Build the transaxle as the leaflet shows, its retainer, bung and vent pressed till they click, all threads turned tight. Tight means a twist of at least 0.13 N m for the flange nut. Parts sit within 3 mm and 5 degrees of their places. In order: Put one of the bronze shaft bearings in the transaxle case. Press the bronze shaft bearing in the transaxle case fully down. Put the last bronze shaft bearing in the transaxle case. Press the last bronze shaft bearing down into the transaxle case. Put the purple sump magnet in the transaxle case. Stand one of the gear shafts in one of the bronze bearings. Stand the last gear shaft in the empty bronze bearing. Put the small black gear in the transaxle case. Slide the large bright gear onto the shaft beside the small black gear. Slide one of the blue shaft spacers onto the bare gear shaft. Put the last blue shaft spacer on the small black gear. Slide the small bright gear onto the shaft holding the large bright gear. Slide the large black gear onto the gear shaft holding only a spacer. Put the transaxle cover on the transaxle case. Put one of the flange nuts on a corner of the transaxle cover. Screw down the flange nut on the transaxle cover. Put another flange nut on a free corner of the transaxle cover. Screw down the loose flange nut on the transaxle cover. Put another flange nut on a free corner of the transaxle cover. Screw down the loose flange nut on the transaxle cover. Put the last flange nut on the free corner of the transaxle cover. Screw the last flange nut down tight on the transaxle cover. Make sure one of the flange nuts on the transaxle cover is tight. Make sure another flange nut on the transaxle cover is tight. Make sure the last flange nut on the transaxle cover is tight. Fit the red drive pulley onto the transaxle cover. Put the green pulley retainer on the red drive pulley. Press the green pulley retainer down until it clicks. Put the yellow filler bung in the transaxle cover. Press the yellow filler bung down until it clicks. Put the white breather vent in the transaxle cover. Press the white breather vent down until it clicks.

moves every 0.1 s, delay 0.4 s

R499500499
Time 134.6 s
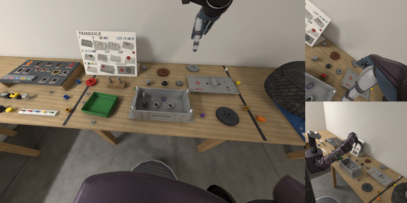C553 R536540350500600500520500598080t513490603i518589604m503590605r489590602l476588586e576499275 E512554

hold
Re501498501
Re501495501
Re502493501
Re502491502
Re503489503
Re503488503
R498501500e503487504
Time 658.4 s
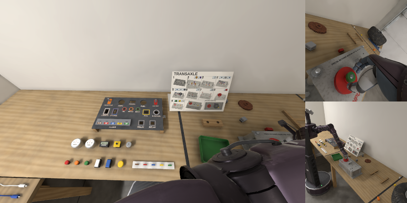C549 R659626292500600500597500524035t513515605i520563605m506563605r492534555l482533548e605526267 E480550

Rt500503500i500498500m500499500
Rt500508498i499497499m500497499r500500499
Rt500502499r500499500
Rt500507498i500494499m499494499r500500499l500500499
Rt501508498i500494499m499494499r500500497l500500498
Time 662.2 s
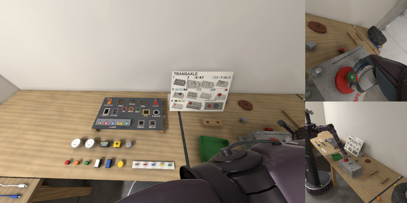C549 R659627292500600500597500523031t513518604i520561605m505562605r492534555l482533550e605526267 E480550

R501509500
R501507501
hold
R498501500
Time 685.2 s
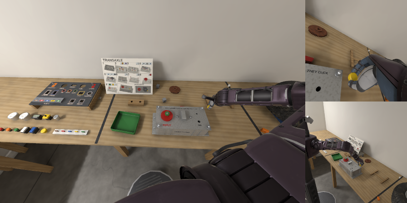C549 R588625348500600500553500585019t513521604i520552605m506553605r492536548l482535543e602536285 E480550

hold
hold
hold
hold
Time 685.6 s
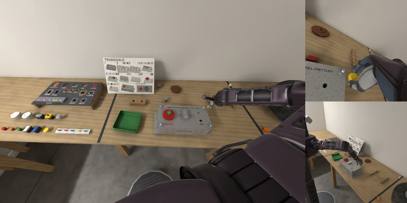C549 R588625348500600500553500585019t513521604i520552605m506553605r492536548l482535543e602536284 E480550

hold
R492501491500496500500
R483502481500491500500
R475503472500488500500
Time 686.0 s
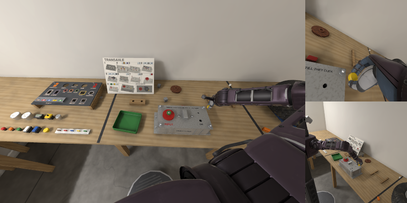C549 R588625348500600500553500585019t513521604i520552605m506553605r492536548l482535543e602536284 E480550

R473505469500486500500
R475506471500487500500
R480507478500490500500
R488508487
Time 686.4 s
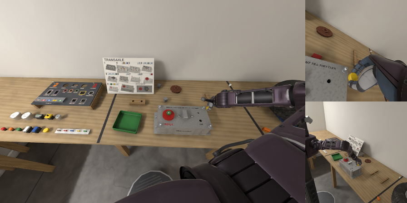C549 R584625344500600500547500588019t513521604i520552605m506553605r492536548l482535543e601534283 E480550

R494509494499498500500
R498507498499499500500
R499504500t502509498i499493498
R499502500
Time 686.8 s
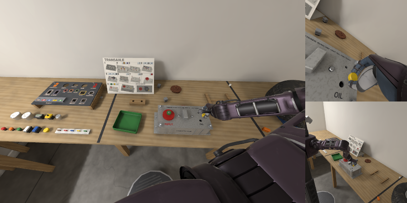C549 R575628333500600501531499595019t513521604i520552605m506553605r492536548l482535543e602533282 E480550

hold
hold
hold
hold
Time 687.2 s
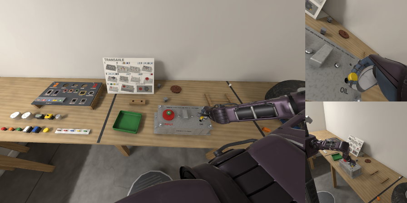C549 R574631331500600500529500596019t513521604i520552605m506553605r492536548l482535543e603536282 E480550

hold
R498504500
R498509499
R499509499
R499507499
R499505500
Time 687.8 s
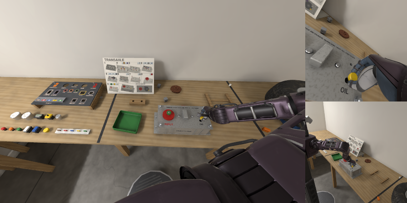C549 R574631331500600500529500596019t513521604i520552605m506553605r492536548l482535543e603536282 E480550

R498503500
R499501500m499498500
R499501500
hold
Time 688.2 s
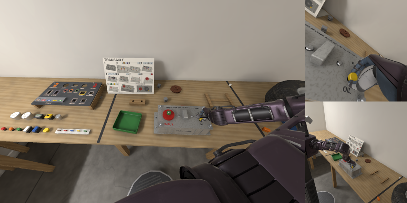C549 R573634331500600500529500596019t513521604i520552605m506553605r492536548l482535543e603540282 E480550

hold
Rt500505499i499497499m500499500
Rt501500500i500499500m501500500
Rt500498500i500502500m500502500
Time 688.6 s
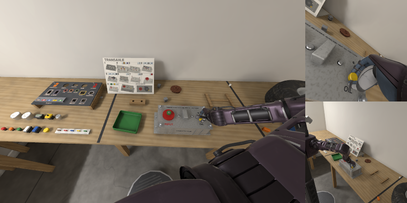C549 R573635331500600500529500596019t513521604i520552605m505553605r492536548l482535543e604541282 E480550

Rt500496500i500504500m500505500
Rt500495500i500509500m500508500r500500501l500500501
Rt500497500m500506500r500499504l501498502
Rt500501500i500505500r500499503l500498504
Ri500501500r500497504l500499503
